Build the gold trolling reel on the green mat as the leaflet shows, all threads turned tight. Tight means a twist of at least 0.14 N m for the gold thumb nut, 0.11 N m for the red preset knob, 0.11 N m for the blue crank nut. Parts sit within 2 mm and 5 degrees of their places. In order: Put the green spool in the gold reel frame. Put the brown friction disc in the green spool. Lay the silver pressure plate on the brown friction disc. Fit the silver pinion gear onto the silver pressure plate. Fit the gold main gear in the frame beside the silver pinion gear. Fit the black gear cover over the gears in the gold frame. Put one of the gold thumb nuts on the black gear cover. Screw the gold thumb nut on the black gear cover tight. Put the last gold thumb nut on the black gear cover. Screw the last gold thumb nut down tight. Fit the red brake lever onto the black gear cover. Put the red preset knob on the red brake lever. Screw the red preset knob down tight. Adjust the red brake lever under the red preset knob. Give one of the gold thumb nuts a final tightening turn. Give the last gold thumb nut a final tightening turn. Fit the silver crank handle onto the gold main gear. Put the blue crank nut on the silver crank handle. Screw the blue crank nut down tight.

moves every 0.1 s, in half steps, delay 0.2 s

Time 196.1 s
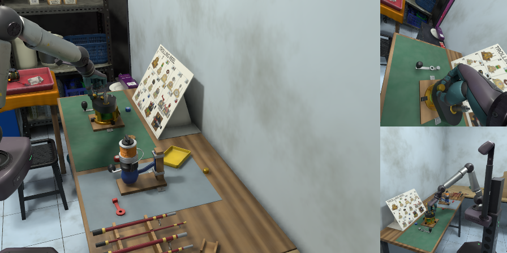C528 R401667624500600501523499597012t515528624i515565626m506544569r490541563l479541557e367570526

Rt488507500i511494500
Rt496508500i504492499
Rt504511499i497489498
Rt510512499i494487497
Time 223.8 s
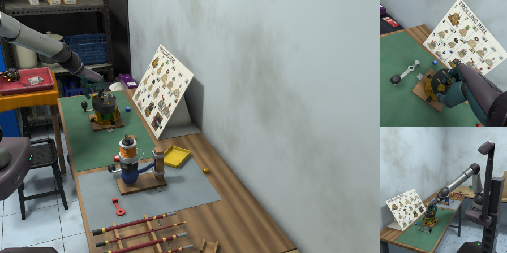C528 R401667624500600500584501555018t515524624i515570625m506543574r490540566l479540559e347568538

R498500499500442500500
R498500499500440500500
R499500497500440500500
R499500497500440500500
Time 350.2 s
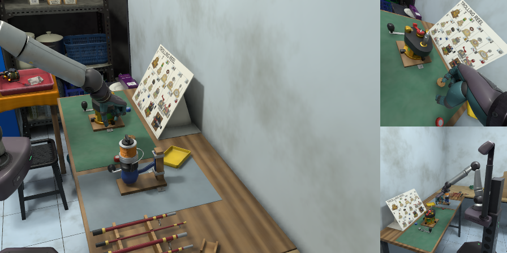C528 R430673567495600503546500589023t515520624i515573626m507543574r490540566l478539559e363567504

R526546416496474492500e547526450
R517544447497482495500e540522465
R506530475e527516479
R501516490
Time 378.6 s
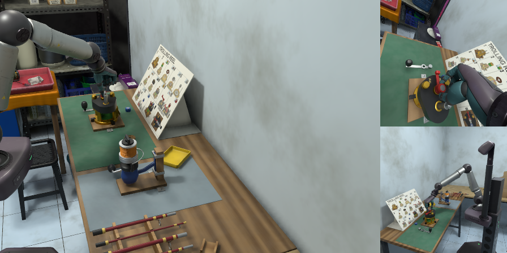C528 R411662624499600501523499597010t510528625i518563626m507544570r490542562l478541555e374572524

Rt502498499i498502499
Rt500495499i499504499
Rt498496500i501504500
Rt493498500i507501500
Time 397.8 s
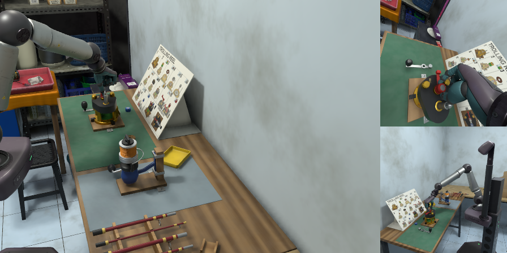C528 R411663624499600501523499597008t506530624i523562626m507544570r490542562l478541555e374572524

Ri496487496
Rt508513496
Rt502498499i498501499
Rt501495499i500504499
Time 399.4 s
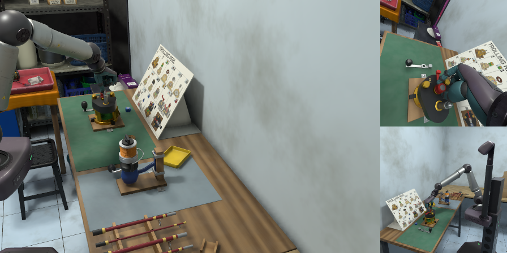C528 R411663624499600501524499597003t502534624i528558626m507545570r490542562l478541555e374572524

Rt512508498i493490496
Rt512509497i493490496
Rt512511497i494489496
Rt511512497i495488496
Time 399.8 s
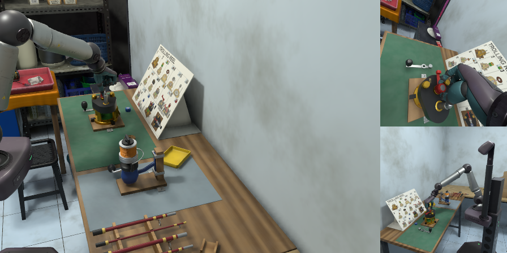C528 R411663624499600501523499597009t507530624i522562626m507545570r490542562l478541555e374572524

Rt510513496
Rt503499499i497500499
Rt501496499i499503499
Rt500496500i500504500
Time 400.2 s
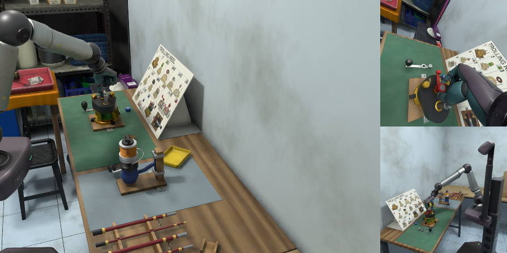C528 R411663624499600501523499597012t515528624i515564626m507545570r490542562l478541555e374572524

Rt496497500i505502500
Rt490501500i510499500
Rt485505500i513495500
Rt487508500i512493500
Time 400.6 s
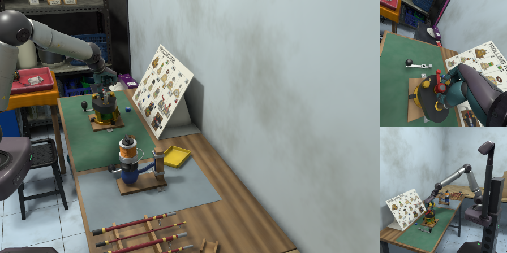C528 R411663623499600501524499597017t510524624i520567626m507545570r490542562l478541555e374572524

Rt495509500i505492499
Rt504511499i498489498
Rt510513499i493487497
Rt511508499
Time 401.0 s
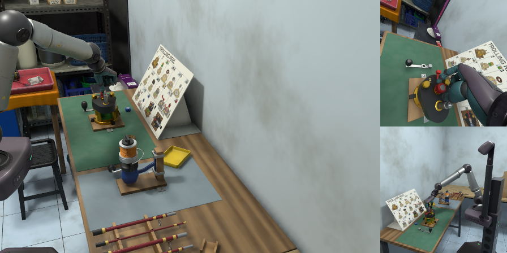C528 R411663624499600501524499597003t500534624i530559625m507545570r490542562l478541555e374572524

Ri494490497
Rt511507499i494491496
Ri493491496
Rt512508498
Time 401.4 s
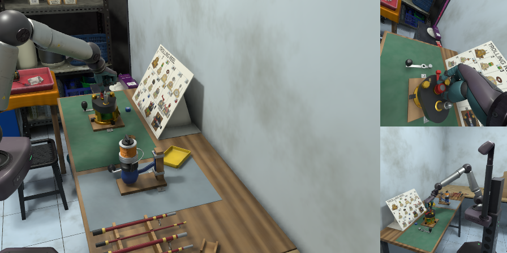C528 R411663624499600501523499597003t502533624i527559626m507545570r490542562l478541555e374572524

Rt513509497i494490496
Ri495489496
Rt512511496i495488495
Ri496487495
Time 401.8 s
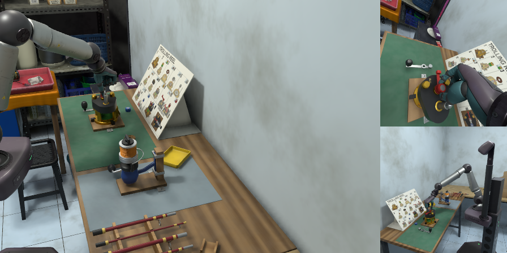C528 R411663624499600501523499597009t508529624i521563627m507545570r490542562l478541555e374572524

Rt505500499i496500499
Rt502497500i498502500
Rt501496500i500504500
Rt497497500i502503500
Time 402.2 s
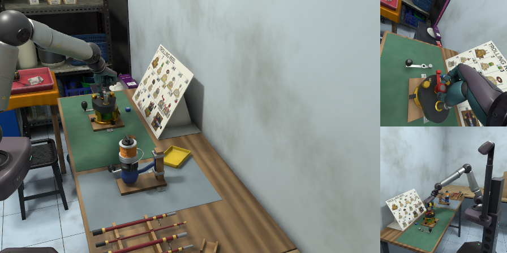C528 R411663624499600501523499597013t515527624i515565626m507545570r490542562l478541555e374572524

Rt492499500i508500500
Rt486503500i512496500
Rt486507500i513493500
Rt492508500i508492499
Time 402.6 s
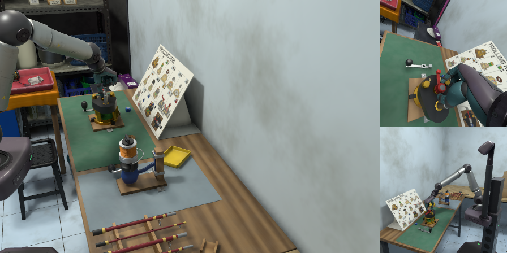C528 R411663623499600501524499597016t507525624i523566626m507545570r490542562l478541555e374572524

Rt501510500i501491499
Rt508512499i495488497
Rt510512498i493487496
Rt510507499i493490497
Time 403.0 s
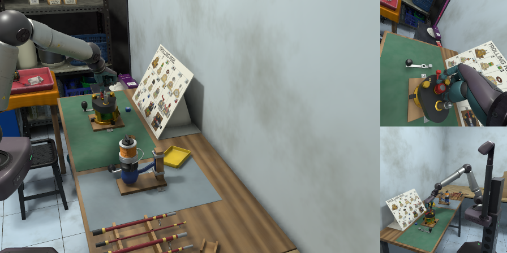C528 R411663624499600501524499597002t501534624i530558626m507545570r490542562l478541555e374572524

Rt510507499
Rt511507499i494491496
Rt512508498i494491496
Rt512509497i493490495
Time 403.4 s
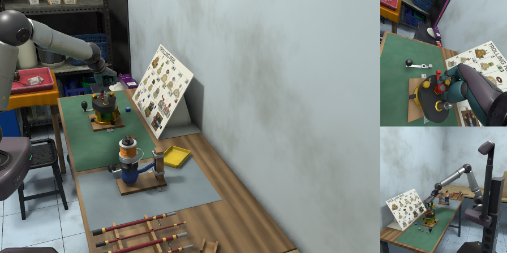C528 R411663624499600501523499597004t503533624i527559626m507545570r490542562l478541555e374572524

Rt512510497i493490496
Rt512511497
Ri496488496
Rt509513496
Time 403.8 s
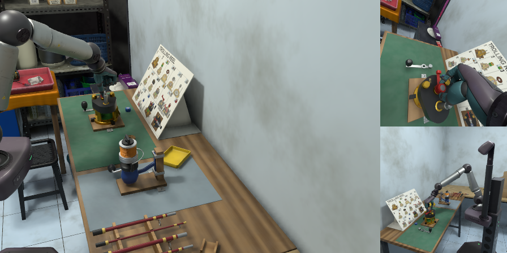C528 R411663624499600501523499597010t510529625i519563626m507545570r490542562l478541555e374572524

Rt503498499i497501499
Rt501496499i499504499
Rt499496500i501504500
Rt494498500i506502500
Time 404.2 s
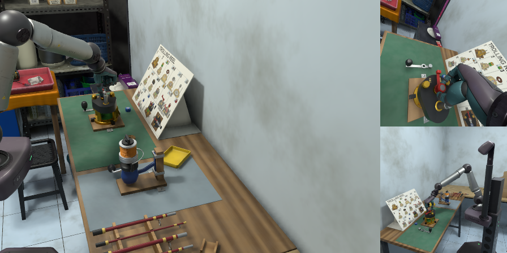C528 R411663624499600501524499597014t515526624i515566626m507545570r490542562l478541555e374572524

Rt488502500i511498500
Rt485506500i514494500
Rt489508500i511492500
Rt497509500i504491500
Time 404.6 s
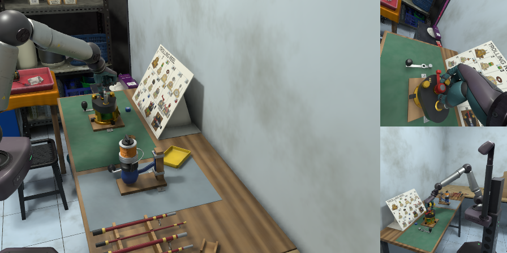C528 R411663623499600501524499597014t504526624i526565626m507545570r490542562l478541555e374572524

Rt505511499i496489498
Rt510512499i493487497
Rt511507500i493490497
Rt511507499
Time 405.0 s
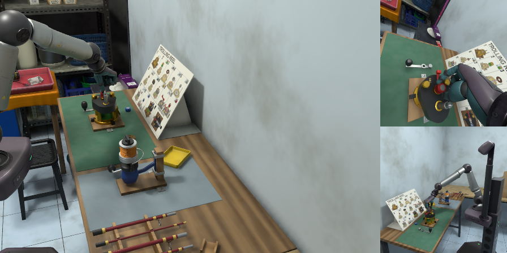C528 R411663624499600501524499597002t501534624i529558626m507545570r490542562l478541555e374572524

Ri494491496
Rt511508498i494491496
Rt512508497i494490495
Rt512509497i493490495
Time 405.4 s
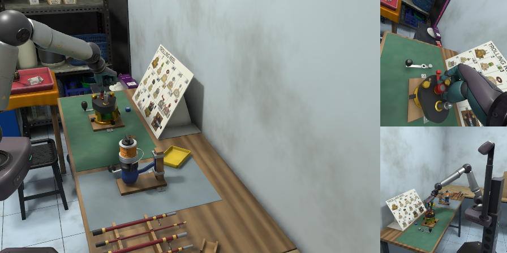C528 R411663624499600501523499597005t503532624i526560626m507545570r490542562l478541555e374572524

Rt512510497i494489496
R499498497t512511497i495488496
hold
Rt506511497i498488496
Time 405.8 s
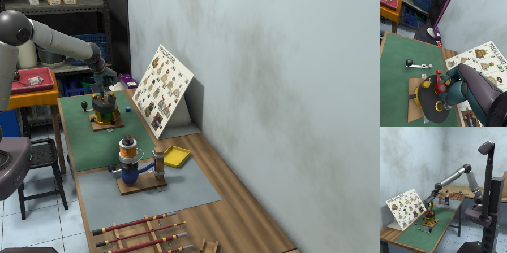C528 R411663624499600501523499597009t509529624i519563626m507545570r490542562l478541555e374572524

Rt505504498i499495498
Rt504497500i498503500
Rt504495500i499505500
hold
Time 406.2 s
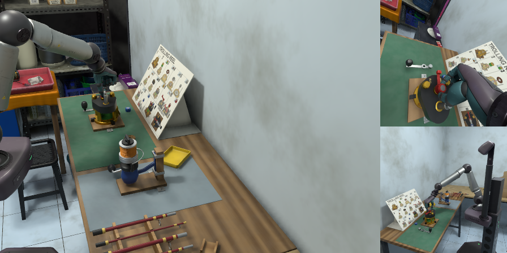C528 R411663624499600501523499597012t512528624i516564626m507545570r490542562l478541555e375572524

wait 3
Rm500500501
Rt501501500i500501499m499500502r500500502l501499502
Rl501498503
Rt501504501i500494500m499499504r500498504l501498504
R497498497499500497500i500496500m500499503
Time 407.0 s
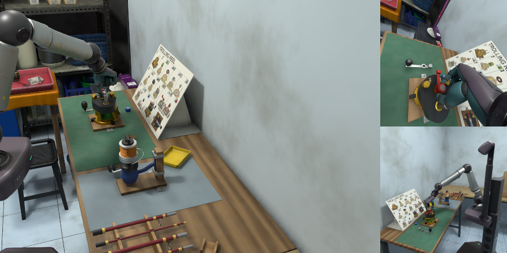C528 R411663624499600501524499597017t515524624i515568625m506544571r490542563l478540556e374572524

Rt500504500i500496500l500500501
Rt500506500i500499500
Rt500504499i500496499
Rt501511497i501488497m500500498r500501498l500501499
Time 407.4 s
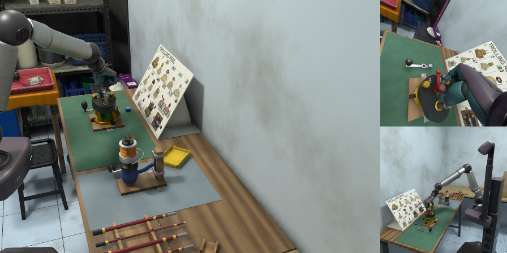C528 R411663623500600500523500597012t515527625i515566626m506543574r490540566l479539559e374572524

R499498497t502518494i503480493m500500497r500500497l501500497
R499498497500514500500t502521493i504477492m500500497
R499498497500528500500m500500497r500500497l501500497
R499498497501540498500t503521493m500500497r500500497
R499496497501542498500m500500497r500500497l500500498
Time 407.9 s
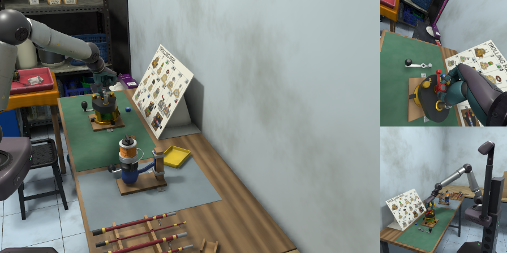C528 R411663623500600500530500595009t514529624i516564625m506543571r490540563l479539556e371571525

R499496496501532498500t506521493m500500497r500500497l500500498
hold
R499496496500506500500t508521493m500500497r500501497l500501498
hold
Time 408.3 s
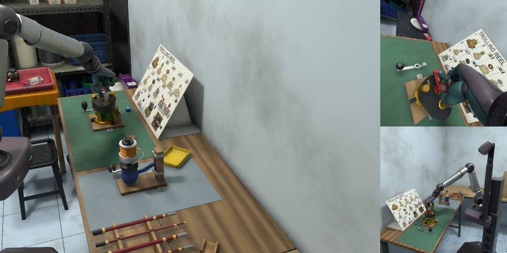C528 R411663624500600500548500588009t512530624i516564625m506544567r490540560l479539554e364569529

Rt508521493m500500497l500501498
Rm500501498r499501498
hold
hold
R499498497500508500500t508521493m500501499r500502499l500501499
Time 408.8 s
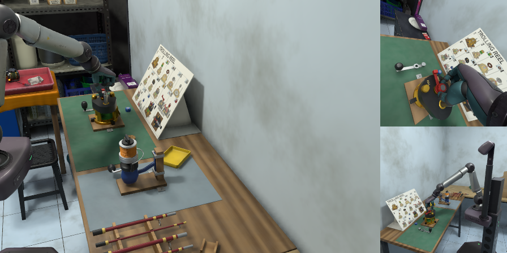C528 R411663623500600500549500587010t512530624i516564625m506544563r490541557l479541552e364569529

R501498498500514500500
hold
R499496497
Rt509522493i502479493
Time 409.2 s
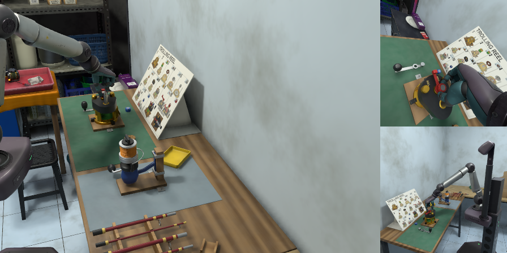C528 R411663624500600500553500584010t513529624i516564625m506545563r490543556l478542551e362569530

hold
hold
hold
Rt505511497i501489497
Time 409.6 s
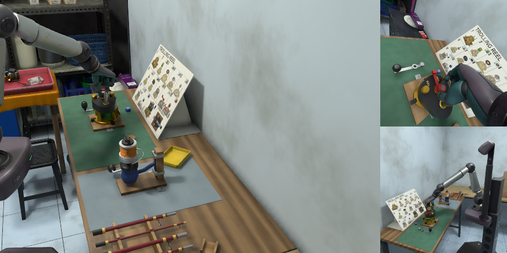C528 R411663624500600500554500584011t513529624i515564626m506545562r490543556l478542551e362569530

Rt499500500i501500500
Rt500498500i500502500
Rt500496500i500504500
Rt501492500i499507500m500499503r500499502l500499501
Rt502494500i500507499m500499506r500497503l501498505
Ri500504500r500498506l500499504
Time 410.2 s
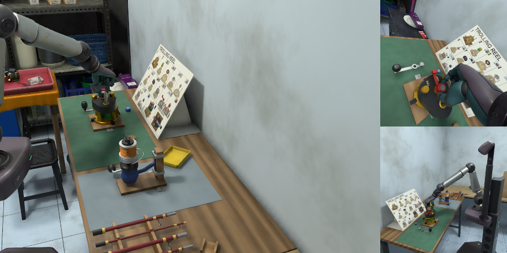C528 R411663623500600500554500584016t513526624i515568626m506545563r490543556l478542551e362569530

Rm500500506r500499504l501498504
Ri500499500m500500506l500499504
Rm500499505r500500502l501499504
Rr500500502l500501503
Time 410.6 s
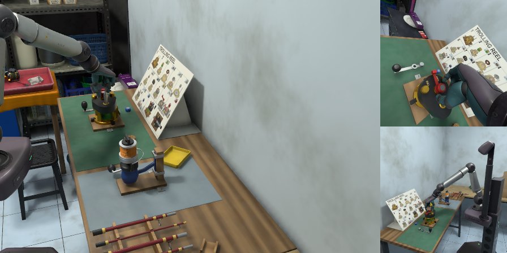C528 R411663623500600500554500584023t515521624i515573626m506544570r490541561l478539555e362569530

Rr500500502l501500502
Rm500500501r500500502l500500501
Rr500500502
R498488499500502500500r500500502
R498470499
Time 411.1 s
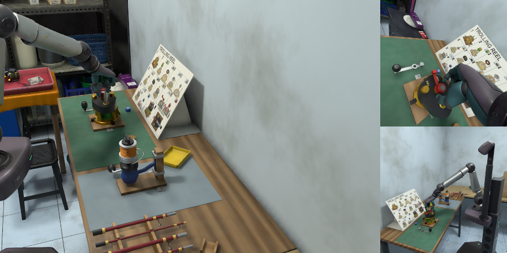C528 R411663623500600500554500584022t515521624i515572625m507543574r490541565l478539559e362569530

R496458505500516500500t501503500i500498500
R495456515500536500500t501509498i501491498m500500498r500500499l501501499
R492464527500556500500t501503500i500497500m499500500r500499500l501500500
R489474536501566498500t501510498i501491498m500500498r500500499l500500499
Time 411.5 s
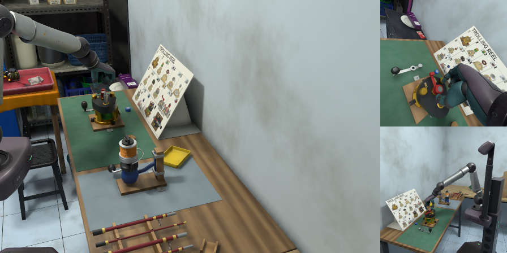C528 R411657625500600500562500579018t515524624i516570625m507543574r490541566l479539559e358568530

R489482541501570498500t500501500i499500500m500500501r500500501l500500501
R489486543501570498500t500509498i500491498m500500498r500500498l500500499
R490496539501564498500t499499501i499501501m500500501r500500501l500500501
R492508533501554498500t499495501i499504501
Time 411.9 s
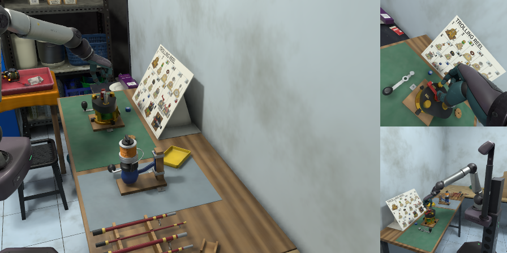C528 R409654632500600500588500547009t516530623i516564624m506543573r490540565l479539559e353570540

R493514521500538500500
R497512510500522500500
hold
R499500497
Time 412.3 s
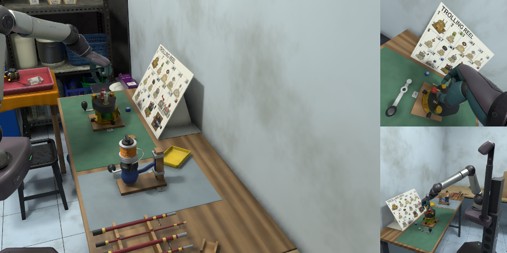C528 R408655637500600500597500523015t515526624i515567625m506543574r490540566l478539560e352573549

hold
hold
R499514497
R499528497
R499538497
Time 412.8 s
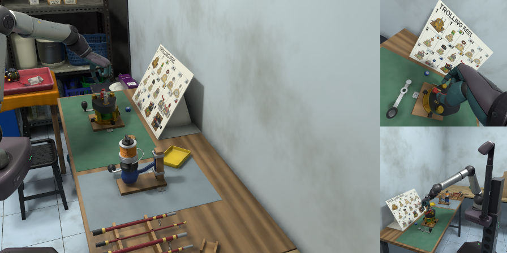C528 R408656637500600500598500522015t515525624i515568625m506543574r490540566l478539560e352574549

R499534497
R499528497
R499522497
hold
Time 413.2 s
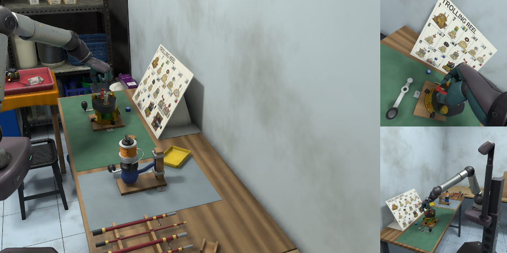C528 R408663636500600500598500522015t515525624i515568625m506543574r490540566l478539560e352575552

hold
R499500497
Rt500504500i500496500
hold
Rt500504500
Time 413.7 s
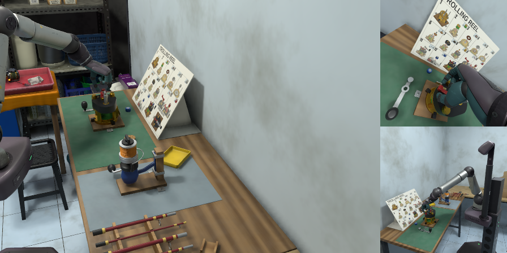C528 R408664636500600500598500522015t515525624i515568625m506543574r490540566l478539560e352575552

Rt500503500i500496500
Rt500503500i500496500
Rt500503500
Rt500503500i500496500
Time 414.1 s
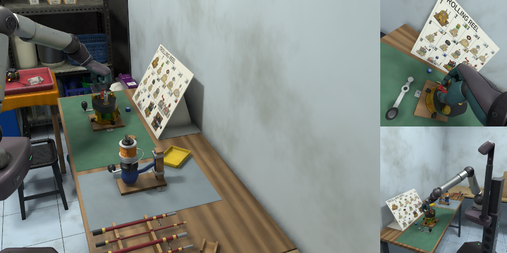C528 R408664636500600500598500522008t515530624i515563625m506543574r490540566l478539560e352575552

Rt500503500i500496500
Rt500501500i500499500
Rt501505499i501495498m500500499r500500499l501500499
Rt501509497i502491496m500500497r500500497l501500497
